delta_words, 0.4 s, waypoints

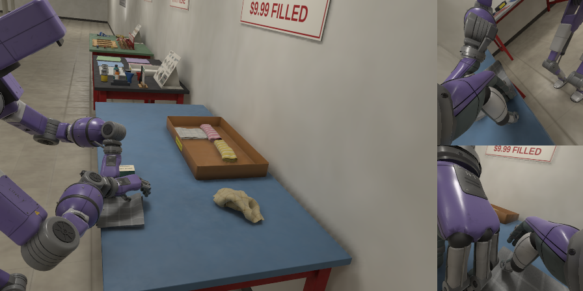R -219 663 1090, 20 83 52, 76 -46 46, 42, tips 15 19 124, 21 75 125, 4 76 125, -12 76 121. L -328 677 1111, -2 100 8, -19 -8 98, 32, tips 15 -23 124, 21 -70 125, 4 -70 125, -13 -71 122. Base. Camera 694, 5 37 93, 99 -12 0

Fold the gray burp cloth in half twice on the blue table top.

R right 1 up 4 open 1t500500500i501500500m500500500r500500500 L up 3 tipaway 0 open 1t500500500i500497500m500500500r500500500
